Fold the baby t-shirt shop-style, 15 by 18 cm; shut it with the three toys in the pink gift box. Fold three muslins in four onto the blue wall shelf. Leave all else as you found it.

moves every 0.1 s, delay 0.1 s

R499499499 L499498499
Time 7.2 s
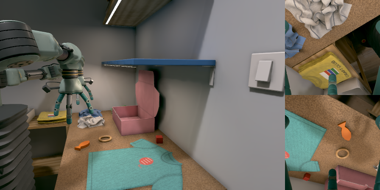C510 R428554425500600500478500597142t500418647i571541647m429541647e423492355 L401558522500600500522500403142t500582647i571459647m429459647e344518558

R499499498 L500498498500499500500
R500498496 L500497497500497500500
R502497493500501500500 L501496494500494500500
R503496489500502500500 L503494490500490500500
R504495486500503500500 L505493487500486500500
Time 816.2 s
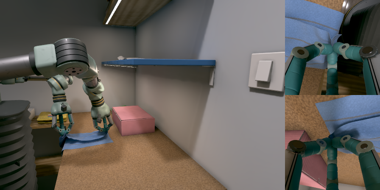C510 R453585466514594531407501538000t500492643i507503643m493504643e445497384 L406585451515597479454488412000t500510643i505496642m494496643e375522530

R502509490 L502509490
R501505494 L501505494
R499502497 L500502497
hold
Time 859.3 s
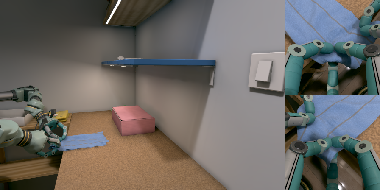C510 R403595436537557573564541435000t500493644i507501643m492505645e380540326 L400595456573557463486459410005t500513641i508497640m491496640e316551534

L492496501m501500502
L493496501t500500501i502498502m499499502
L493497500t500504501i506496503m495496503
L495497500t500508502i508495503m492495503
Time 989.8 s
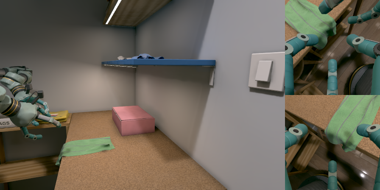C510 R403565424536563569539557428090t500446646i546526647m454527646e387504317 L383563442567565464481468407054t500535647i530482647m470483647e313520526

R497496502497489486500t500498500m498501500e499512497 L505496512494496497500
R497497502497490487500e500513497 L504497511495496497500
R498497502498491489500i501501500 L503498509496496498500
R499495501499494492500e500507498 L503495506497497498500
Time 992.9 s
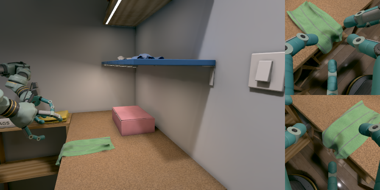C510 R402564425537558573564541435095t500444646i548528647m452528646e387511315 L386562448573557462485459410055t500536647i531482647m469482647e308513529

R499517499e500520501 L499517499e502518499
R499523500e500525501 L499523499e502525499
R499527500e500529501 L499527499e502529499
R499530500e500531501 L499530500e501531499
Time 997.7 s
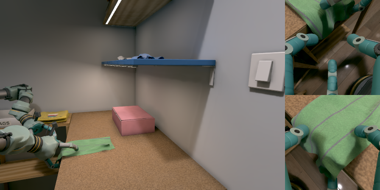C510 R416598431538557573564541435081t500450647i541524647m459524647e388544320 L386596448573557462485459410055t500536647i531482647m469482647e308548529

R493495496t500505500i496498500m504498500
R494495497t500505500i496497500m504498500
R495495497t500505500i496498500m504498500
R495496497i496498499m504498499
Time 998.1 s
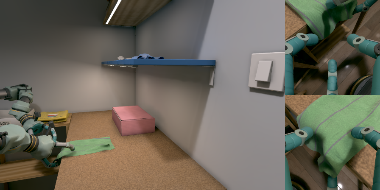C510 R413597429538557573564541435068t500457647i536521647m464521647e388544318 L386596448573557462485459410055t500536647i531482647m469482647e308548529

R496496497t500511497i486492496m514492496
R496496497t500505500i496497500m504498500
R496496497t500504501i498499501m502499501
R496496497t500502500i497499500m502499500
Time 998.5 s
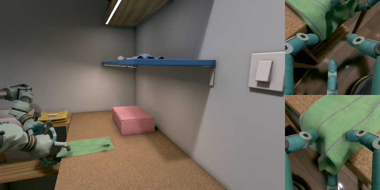C510 R412596428538557573564541435049t500466645i527516645m473516645e387543318 L386596448573557462485459410055t500536647i531482647m469482647e308548529

R496496497t500511497i485492495m514492495
R496496497t500505500i497498500m503498500
R496496497i501500502m500500502
R496496497t500500501i500500501m500500501
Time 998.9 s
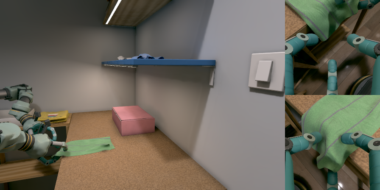C510 R411595427538557573564541435034t500472645i520512644m479512643e387543316 L386596448573557462485459410055t500536647i531482647m469482647e308548529

R496497497t500510497i487492495m513493495
R496497498t500504501i497498501m503498501
R496497498t500502501m500500502
R497497498t500499501i501501502m498501502
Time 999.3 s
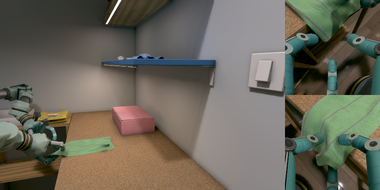C510 R410594426538557573564541435024t500477645i516509643m484510643e387542315 L386596448573557462485459410055t500536647i531482647m469482647e308548529

R497497497t500509496i488493494m511494495
Rt500502499i497499499m502499499
Rt500506498i492496497m508495497
Rt500497503i507504504m495503504
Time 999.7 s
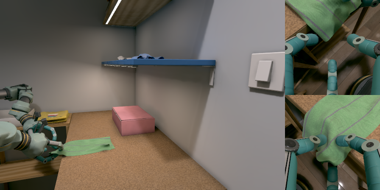C510 R409593426538557573564541435018t500481644i513507643m486508644e386542315 L386596447573557462485459410055t500536647i531482647m469482647e308548529

Rt500499501i501500501m499500501
R498498499t500502500i496498499m503498499
Rt500499501i503502501m497501501
Rm496502502
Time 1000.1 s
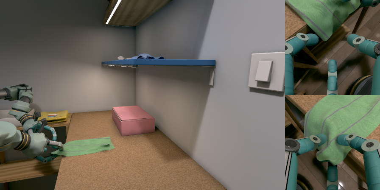C510 R409593426538557573564541435016t500481645i512507644m487508644e386542314 L386596448573557462485459410055t500536647i531482647m469482647e308548529

hold
hold
hold
hold
hold
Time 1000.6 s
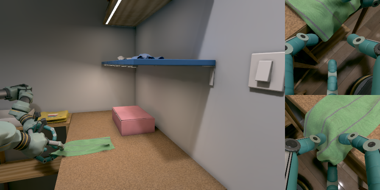C510 R409593426538557573564541435025t500479647i518510646m482510647e386542314 L386596448573557462485459410055t500536647i531482647m469482647e308548529

hold
Rt500501500m501500500
hold
R499500499
R498500499t500504498i495497498m506497497
R498500498t500504500i497498500m503498500
R498499498t500505498i494496497m506496497
R498500498t500499501i502501501m498501501
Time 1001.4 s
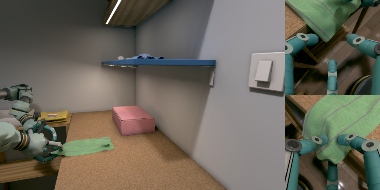C510 R408594425538557573564541435018t500483646i515509646m486508646e386542314 L386596448573557462485459410055t500536647i531482647m469482647e308548529

R498500498t500501500i499500500m501499500
R498500498t500506498i493496497m508496497
R498500498t500503500i498499501m502499501
R498500498t500503501i499499502m502499502
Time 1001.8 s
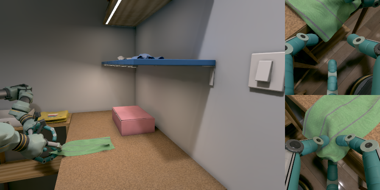C510 R408594425538557573564541435009t500487645i511507644m490506644e386543313 L386596448573557462485459410055t500536647i531482647m469482647e308548529

R498500498t500501502i501500503
R498500498t500503501i498498501m503498501
R497500498t500504500i496497500m505497500
Rt500505500i495497500m505497500
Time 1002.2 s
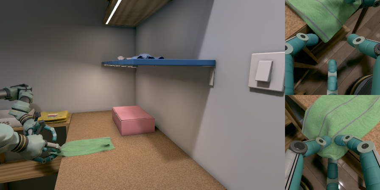C510 R408594424538557573564541435007t500489647i511506647m490506647e386543313 L386596448573557462485459410055t500536647i531482647m469482647e308548529

Rt500505500i495498500m505497500
Rt500506500i494497500m506496499
Rt500507499i493497499m508495498
R499499499t500508499i492496499m504497498
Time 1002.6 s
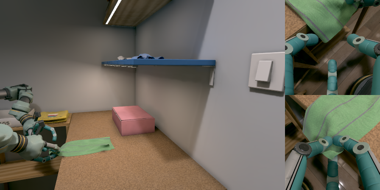C510 R407595424538557573564541435002t500492648i508504649m492506649e386543313 L386596448573557462485459410055t500536647i531482647m469482647e308548529

Rt500510495i488494493m513492492
Rt500519489i477488484m525484483
Rt500527482i468483473m535478471
Rt500528481i467482471m537477469
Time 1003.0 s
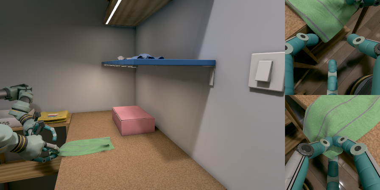C510 R407595424538557573564541435000t500494649i506502648m492506650e386543312 L386596448573557462485459410055t500536647i531482647m469482647e308548529

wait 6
L500499501i501499500m499500500
L502500503t500502500i502499500m498499500
L505501505
L508502507t500503500i503498500m497499500
L510503508m498499500
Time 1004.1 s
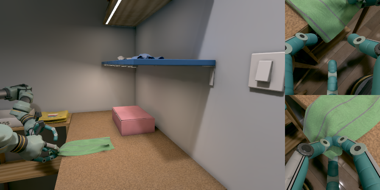C510 R407595424538557573564541435000t500494649i506502648m492506650e386543312 L387597449573557462485459410058t500537647i532482647m468481647e308548529

L512503509t500503500i503498500m497498500
L513502508
L514502506500499501500t500503500i503498500m497498500
L515501504
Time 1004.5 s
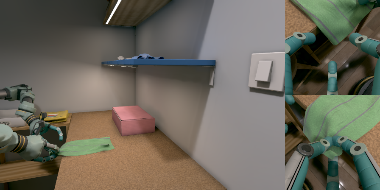C510 R407595424538557573564541435000t500494649i506502648m492506650e386543312 L392598452573557462486459410065t500540647i535480647m465480647e308548529

L516500503t500503500i503498500m497498500
L517499501t500503500
L518499501t500503500i502499500m498499500
L517499499
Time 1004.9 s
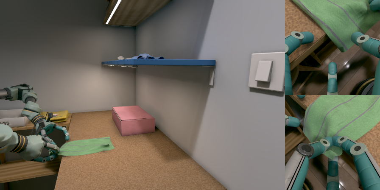C510 R407595424538557573564541435000t500494649i506502648m492506650e386543312 L398599453573558463487459410071t500543647i538478647m462478647e311547527

L516499497
L513499494e515496491
L511499490e514498491
L509499488e515499490
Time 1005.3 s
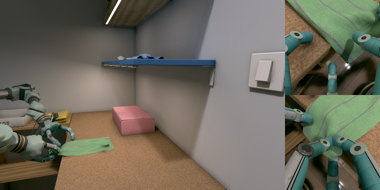C510 R407595424538557573564541435000t500494649i506502648m492506650e386543312 L404599452573558463486459410073t500545647i539478647m462478647e316546525

L508498484t500499500i499501500m501501500e515502490
L507498483t500495499i494503499m506503499
L505497483t500496500i497502500m503502500
L502497488t500495499i494503499m506503499
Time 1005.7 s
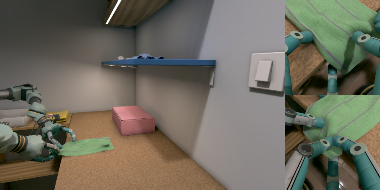C510 R407595424538557573564541435000t500494649i506502648m492506650e386544312 L408599446573558463487459410068t500542647i536479646m464479647e322547520

L499497493t500490498i488507497m512507497
L497497497t500498500i497502500m503502500
L495496498t500493499i492505498m508505498
L494495499t500500501i500500501m500500501
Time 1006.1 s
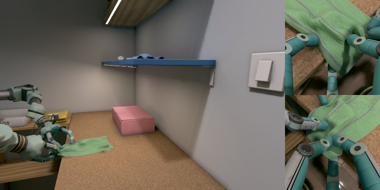C510 R407595424538557573564541435000t500494649i506502648m492506650e386544312 L409599444573558463487459410051t500535645i528483645m472484645e323547519

L494495500t500494499i493504499m506504499
L494496500t500500501i501500501m499500501
L494496500t500494499i493504499m507504499
L494496499t500499501i501499501m499499501
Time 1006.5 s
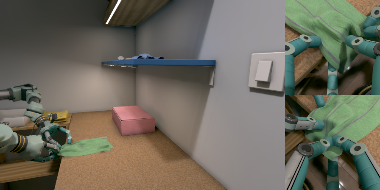C510 R407595424538557573564541435000t500494649i506502648m492506650e386544312 L407597444573558463487459410044t500532646i525485645m475486645e322546520

L494495499t500497499i496502499m504502499
L494495499t500490497i488507495m512507495
L494495500t500497501i498501501m502501501
L494495500
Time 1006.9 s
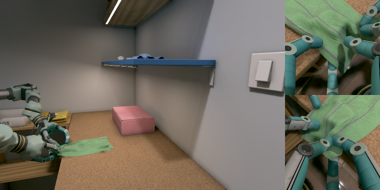C510 R407595424538557573564541435000t500494649i506502648m492506650e386544312 L405596443573558463487459410034t500527645i521488644m480488644e321546521

L494494499t500502501i503499502m497498502
L493494499t500491497i490506496m510506496
L494495499t500496500i497502501m502501501
L495495500
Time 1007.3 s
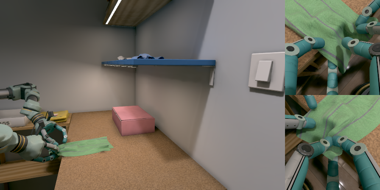C510 R407595424538557573564541435000t500494649i506502648m492506650e386544312 L403594443573558463487459410029t500524645i519489645m482489645e320545521

L496496500t500503502i503498502m497498502
L496497500t500496499i494503498m506504498
Lt500498500i501500500m499500500
Lt500498499i497502499m503502499
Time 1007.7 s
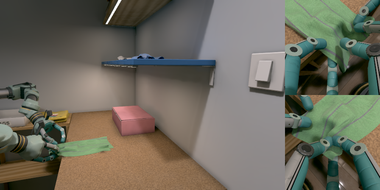C510 R407595424538557573564541435000t500494649i506502648m492506650e386544312 L401593443573558463487459410024t500522646i516491646m483490646e320544522

Lt500500501i503498501m497498501
Lt500499499i498501499m503501499
Lt500495498i494503497m507504497
Lt500500501i502499501m498499501
Lm496498502
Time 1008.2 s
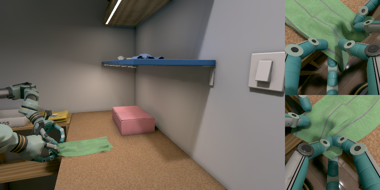C510 R407595424538557573564541435000t500494649i506502648m492506650e386544312 L401593443573558463487459410017t500519645i514492645m487492645e320544522

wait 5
Lt500499500i499500500m501500500
hold
L498499500t500498499m502501499
Lt500494498i494504497m507504497
